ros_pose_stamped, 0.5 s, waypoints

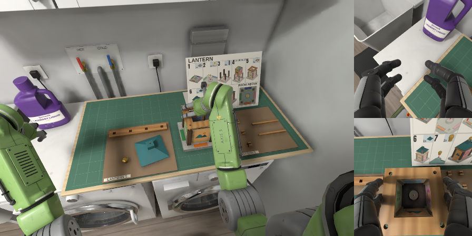R 605 -200 166, 57 0 -82, 0 -100 0, 125, tips 19 -71 146, 18 70 146, -18 75 145, -18 -75 145. L 531 458 200, 41 40 -82, 70 -71 0, 50, tips 18 33 146, 18 -33 146, -18 -33 147, -18 33 146. Base. Camera 110 -13 711, 65 -11 -75, -17 -98 0
right_pose: {position: {x: 0.6053, y: -0.2001, z: 0.1664}, orientation: {x: -0.955, y: 0.000, z: -0.297, w: 0.002}}
right_gripper: {position: 0.1249}
right_thumb: {thumb_x: 0.0188, thumb_y: -0.0707, thumb_z: 0.1461}
right_index: {index_x: 0.0184, index_y: 0.0702, index_z: 0.1465}
right_middle: {middle_x: -0.0184, middle_y: 0.0754, middle_z: 0.1446}
right_ring: {ring_x: -0.0184, ring_y: -0.0749, ring_z: 0.1448}
left_pose: {position: {x: 0.5305, y: 0.4581, z: 0.2004}, orientation: {x: -0.882, y: -0.364, z: -0.277, w: 0.112}}
left_gripper: {position: 0.0496}
left_thumb: {thumb_x: 0.0181, thumb_y: 0.0325, thumb_z: 0.1462}
left_index: {index_x: 0.0184, index_y: -0.0331, index_z: 0.1462}
left_middle: {middle_x: -0.0184, middle_y: -0.0326, middle_z: 0.1467}
left_ring: {ring_x: -0.0184, ring_y: 0.0329, ring_z: 0.1464}
base: {forward: 0.0000, left: 0.0000, turn_left: 0.000}

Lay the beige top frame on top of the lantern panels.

right_pose: {position: {x: 0.6037, y: -0.2018, z: 0.1643}, orientation: {x: -0.954, y: 0.000, z: -0.299, w: 0.001}}
right_gripper: {position: 0.1251}
right_index: {index_x: 0.0184, index_y: 0.0707, index_z: 0.1461}
right_middle: {middle_x: -0.0184, middle_y: 0.0274, middle_z: 0.1506}
right_ring: {ring_x: -0.0184, ring_y: -0.0269, ring_z: 0.1508}
left_gripper: {position: 0.0494}
left_thumb: {thumb_x: 0.0188, thumb_y: 0.0322, thumb_z: 0.1461}
left_index: {index_x: 0.0184, index_y: -0.0332, index_z: 0.1461}
left_middle: {middle_x: -0.0184, middle_y: -0.0328, middle_z: 0.1467}
left_ring: {ring_x: -0.0184, ring_y: 0.0326, ring_z: 0.1465}
base: {forward: 0.0000, left: -0.0002, turn_left: 0.000}
